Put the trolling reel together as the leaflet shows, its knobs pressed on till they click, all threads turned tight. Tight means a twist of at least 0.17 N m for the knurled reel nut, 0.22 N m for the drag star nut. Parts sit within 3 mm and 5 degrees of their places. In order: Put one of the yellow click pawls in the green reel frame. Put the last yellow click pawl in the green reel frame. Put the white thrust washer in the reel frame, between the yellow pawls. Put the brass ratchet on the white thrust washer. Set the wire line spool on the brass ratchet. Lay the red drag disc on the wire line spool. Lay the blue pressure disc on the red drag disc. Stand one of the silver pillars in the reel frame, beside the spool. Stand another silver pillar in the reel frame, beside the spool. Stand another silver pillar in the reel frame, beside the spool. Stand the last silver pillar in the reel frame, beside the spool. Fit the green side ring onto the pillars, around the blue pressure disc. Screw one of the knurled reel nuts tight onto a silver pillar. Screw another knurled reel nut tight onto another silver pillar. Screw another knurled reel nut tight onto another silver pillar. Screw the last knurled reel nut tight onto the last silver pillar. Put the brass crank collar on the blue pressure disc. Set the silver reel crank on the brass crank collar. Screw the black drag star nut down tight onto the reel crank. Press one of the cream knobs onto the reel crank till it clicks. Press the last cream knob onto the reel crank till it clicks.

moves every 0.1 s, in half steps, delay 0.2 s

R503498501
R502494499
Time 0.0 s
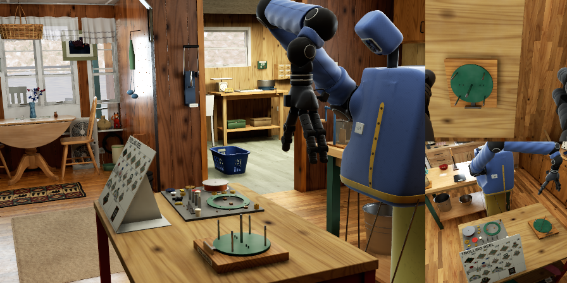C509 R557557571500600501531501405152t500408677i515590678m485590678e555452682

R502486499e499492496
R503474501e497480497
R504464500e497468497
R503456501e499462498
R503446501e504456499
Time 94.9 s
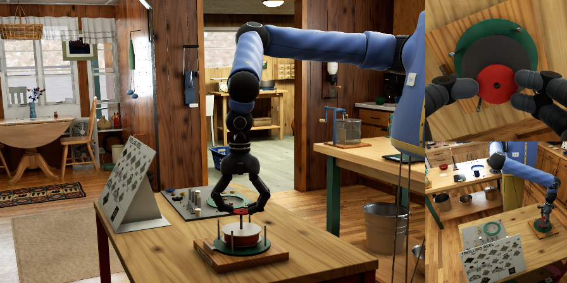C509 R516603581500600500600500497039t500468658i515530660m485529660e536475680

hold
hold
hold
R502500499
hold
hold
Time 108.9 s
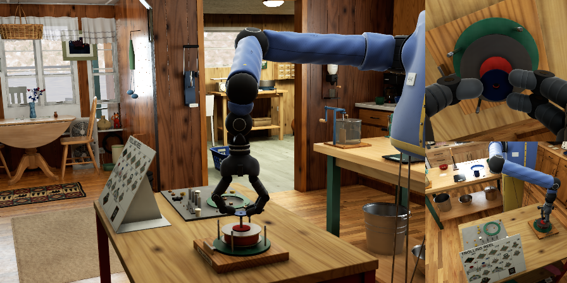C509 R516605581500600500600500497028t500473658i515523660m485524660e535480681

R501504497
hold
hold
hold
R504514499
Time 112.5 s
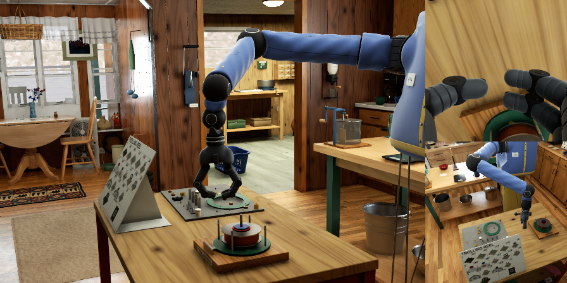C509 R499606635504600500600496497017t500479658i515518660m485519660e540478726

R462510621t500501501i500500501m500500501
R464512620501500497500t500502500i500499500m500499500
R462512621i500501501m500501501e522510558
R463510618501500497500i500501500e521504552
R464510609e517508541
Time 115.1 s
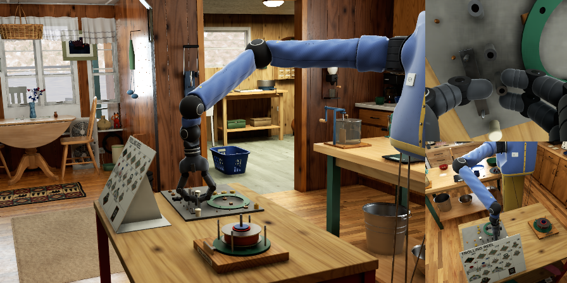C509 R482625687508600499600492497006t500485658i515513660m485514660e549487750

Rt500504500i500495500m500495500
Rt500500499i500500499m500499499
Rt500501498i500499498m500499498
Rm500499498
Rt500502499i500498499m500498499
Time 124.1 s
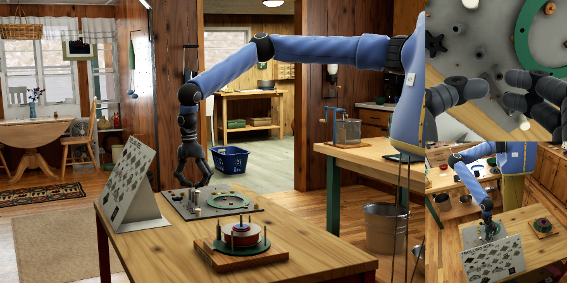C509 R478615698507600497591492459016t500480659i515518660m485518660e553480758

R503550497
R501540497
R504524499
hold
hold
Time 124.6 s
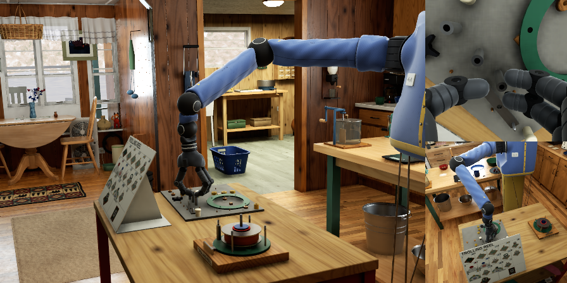C509 R478625698508600497591492459016t500480659i515518660m485518660e552486756

Rt500504500i500496500m500496500
Rt500505500i500495500m500495500
Ri500495500
Rt500504500i500495500m500495500
Rt500504500i500495500m500495500
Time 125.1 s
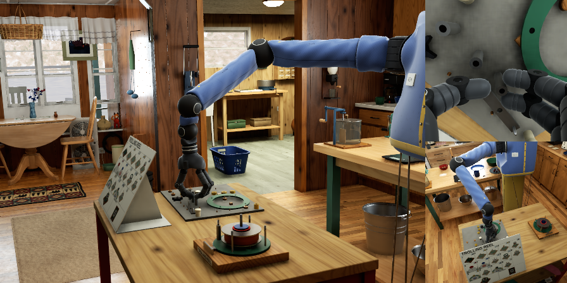C509 R478625698507600497591492459008t500484659i515515660m485515660e552486756

Rt500504500i500495500m500495500
Rt500504500i500495500m500495500
Rt500500499i500500499m500500499
Rt500501498i500499499m500499499
hold
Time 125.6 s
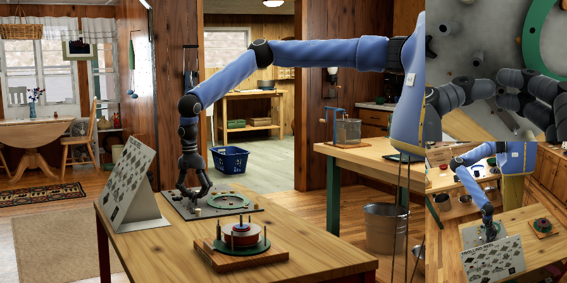C509 R478625698507600497591492459000t500489659i515509661m485509660e552486756

Rt500503498i500498499m500498499
hold
hold
Ri500498499
hold
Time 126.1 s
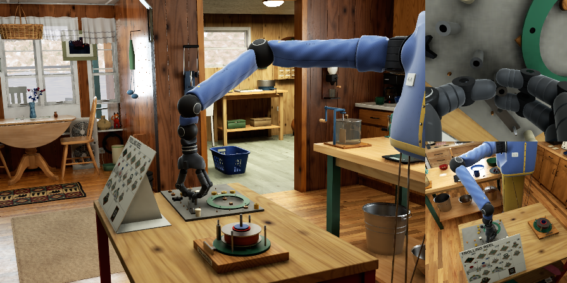C509 R478625698507600497591492459000t500489658i515509660m485509659e552486756

hold
hold
R503478497
R507462489
R519460459e497480493
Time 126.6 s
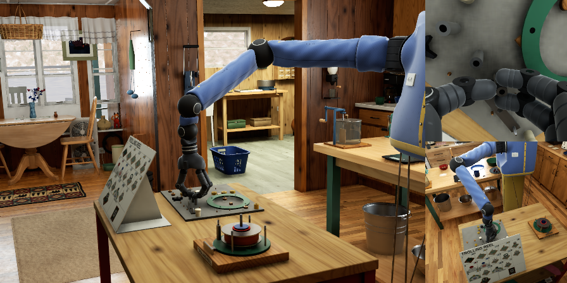C509 R478624698507600497591492459000t500489658i515509659m485509659e552486757

R538470424e490484478
R548474399
R552472387
R554472382
R554474382e476494447
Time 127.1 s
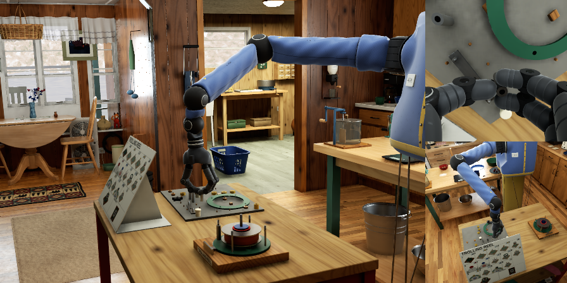C509 R487616678507600497591493459000t500489658i515509659m485509659e550481752

R555474384e476496447
R555472384e476496441
R555474384e476496434
R554474382e476496430
R554472382
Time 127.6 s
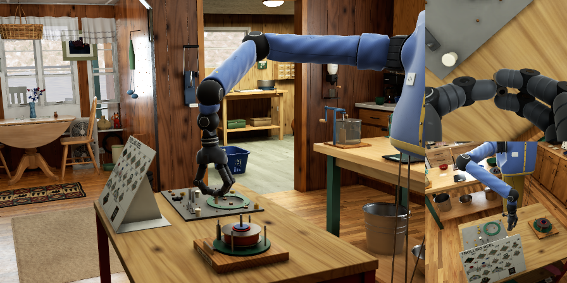C509 R501610648507600497591493459000t500489658i515509659m485509659e543479737

R555474384
R555474384
R555474384e482496417
R554474386e485492414
R550476394
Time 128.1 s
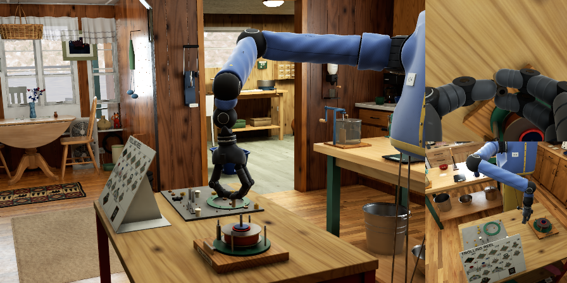C509 R514604616507600497591493459000t500489658i515509659m485509659e538477716

R538490418
R524504449
R511508477
R504502494
hold
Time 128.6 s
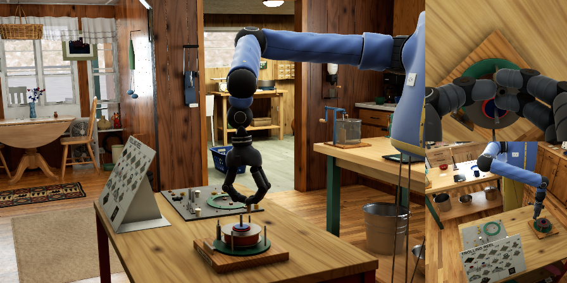C509 R522602598507600497591493459000t500489658i515509659m485509659e536478701

hold
hold
hold
hold
R504500499
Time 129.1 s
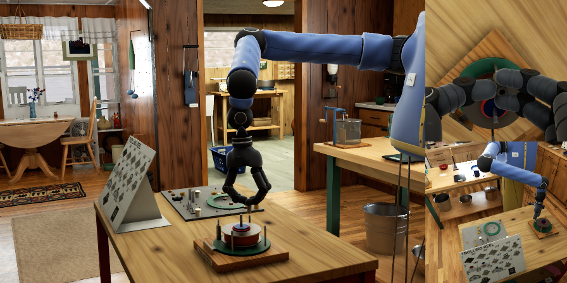C509 R522602598507600497591492459000t500489658i515509659m485509659e536478701

hold
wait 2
R501498497497500497500
R501500497495500493500
R501502497496500495500
R501502497
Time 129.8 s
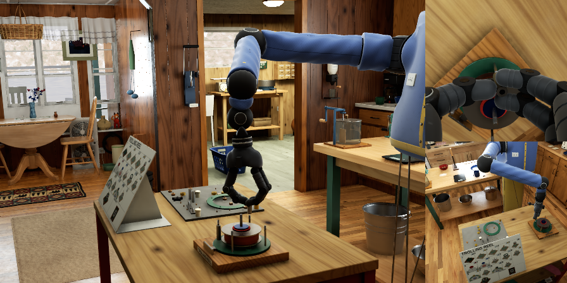C509 R523603598509600496591490459000t500489658i515509659m485509659e536480702

R501502497
hold
R501502497
R502502499
R502504499
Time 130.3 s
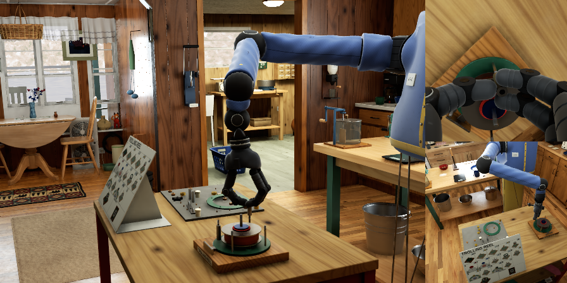C509 R522604598510599494591488459000t500489658i515509659m485509659e536481703

R502504499
R503504497
R503500497
hold
hold
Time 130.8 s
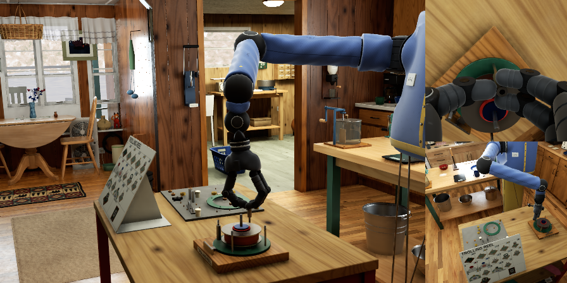C509 R522605598510599494591488459000t500489658i515509659m485509659e536482702

R502518499
R502538499
R502546499e497530493
R504538499e498520490
R503520497e499516496
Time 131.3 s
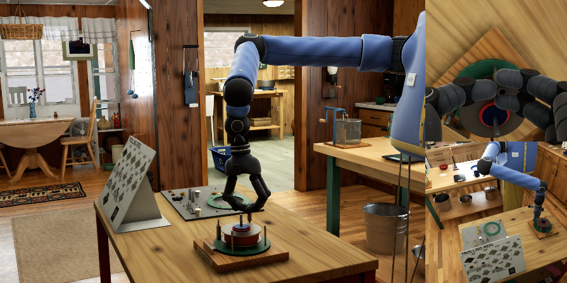C509 R522611598510599494591488459000t500489658i515508659m485509659e535486701

R503506497e499508498
Re500504496
Rt500501500
Ri500499500m500499500
Rt500498500i500502500m500502500
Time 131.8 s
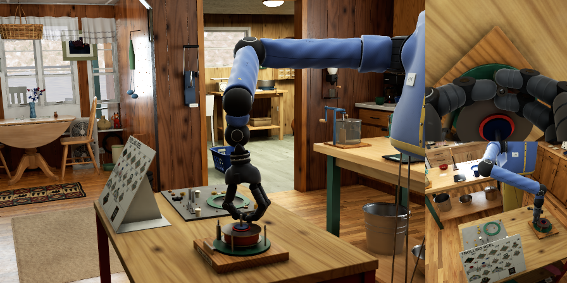C509 R522615598510599494591488459000t500489658i515508659m485509659e535487701

Rt500494501i500506501m500506501
Rt500492501i500509500m500509500
Ri500509501m500508501
Rt500496500
Ri500502500
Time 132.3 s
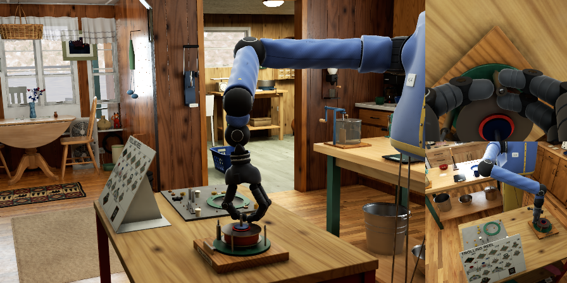C509 R522615598510599494591488459009t500483659i515515660m485515660e535487701

hold
R503492501
R498468507
R493448522
R477458558
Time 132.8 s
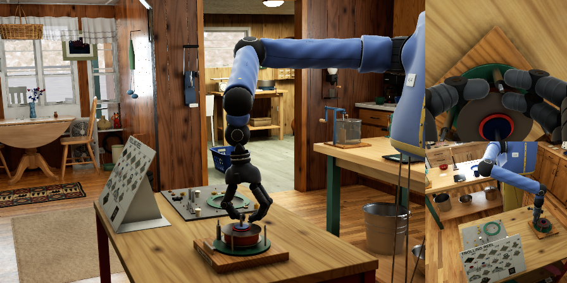C509 R522613599510599494591488459015t500480658i515518660m485518660e535485702

R460484598
R448500619502500499500e515490586
R447502622503500501500
R448502619
R450504619
